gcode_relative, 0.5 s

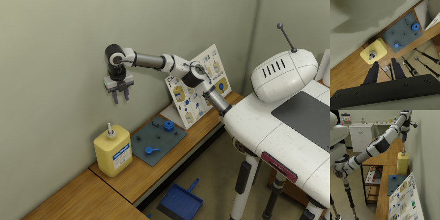R 660 351 374, 0 -2 -100, -22 -98 2, 36. Base. Camera -324 920 1377, 56 -46 -69, -64 -77 -1

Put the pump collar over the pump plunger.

G91 G1 X0.3 Y-29.4 Z-32.7 A0.7 B0.0 C-9.1 S43.2
